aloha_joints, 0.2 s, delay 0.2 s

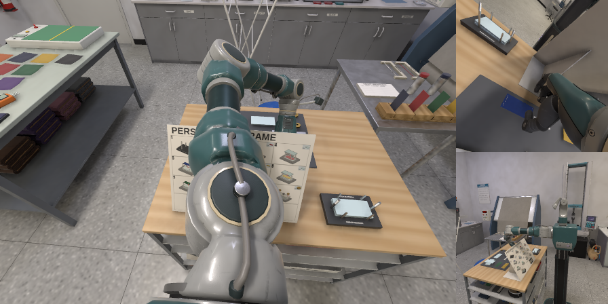R joints 100 81 113 68 46 86 -42, -130 -583 72, -1 1 -100, 5 100 1, 28, tips 16 17 107, 16 77 108, 7 43 75, -10 40 66, -22 39 60. Torso joints 724. Base. Head -86 50. Camera 55 -84 640, 5 -64 -77, -100 -7 0
[1.752, 1.408, 1.972, 1.182, 0.798, 1.501, -0.735, 0.30, 0.016, 0.017, 0.107, 0.016, 0.077, 0.108, 0.007, 0.043, 0.075, -0.010, 0.040, 0.066, -0.022, 0.039, 0.060, 0.724, 0.000, 0.000, 0.000, -1.498, 0.874]

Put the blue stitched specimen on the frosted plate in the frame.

[1.761, 1.409, 1.981, 1.180, 0.774, 1.486, -0.737, 0.30, 0.016, 0.017, 0.107, 0.016, 0.077, 0.108, 0.007, 0.043, 0.075, -0.010, 0.040, 0.067, -0.021, 0.039, 0.060, 0.723, 0.000, 0.000, 0.000, -1.496, 0.874]
